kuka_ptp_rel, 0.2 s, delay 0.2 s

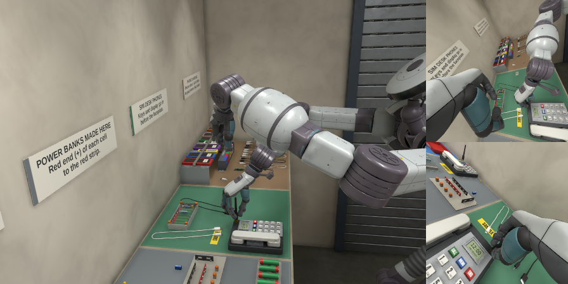R joints 120 21 -99 97 57 -63 66, 778 126 70, -1 0 -100, 94 35 -1, 5, tips 21 45 153, 34 70 154, 9 72 154. L joints 133 50 -81 82 112 -78 -25, 799 247 384, 0 0 -100, -50 87 0, 10, tips 24 -37 133, 26 -80 136, 9 -55 93. Torso joints 414. Base. Camera 599 1330 773, 20 -93 -31, -98 -20 -4

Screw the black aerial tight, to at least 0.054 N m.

R: PTP_REL {A1 -0.83, A2 -4.94, A3 0.86, A4 -4.48, A5 1.67, A6 -13.14, A7 16.11}
R: GRIP(0.0)
L: PTP_REL {A1 -0.14, A2 0.07, A3 -0.04, A4 0.14, A5 -0.03, A6 0.11, A7 0.02}
SET_torso({t1 1.3})
